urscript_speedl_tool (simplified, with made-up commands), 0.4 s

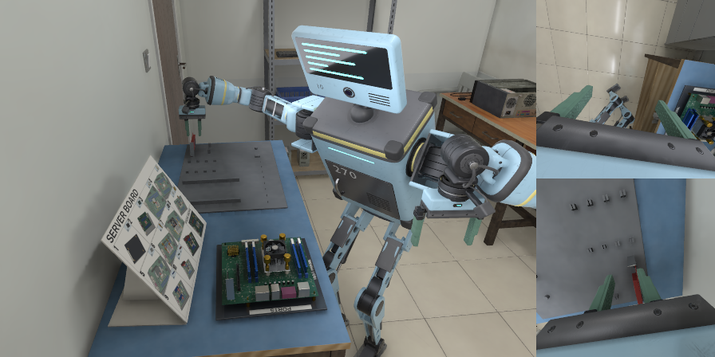R -336 618 1559, -3 100 -1, -99 -3 -10, 40. L 387 526 671, 1 100 0, -100 1 -1, 110. Base. Camera 751, 0 48 88, 100 1 0

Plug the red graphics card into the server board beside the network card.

right: speedl(in_tool([-0.173, 0.034, 0.051, -0.03, 0.00, 0.02]), a=5)
right: rq_move(162)
left: speedl(in_tool([0.000, 0.000, 0.000, 0.00, 0.00, 0.00]), a=5)
left: rq_move(0)
set_base([0.000, 0.000, 0.000])
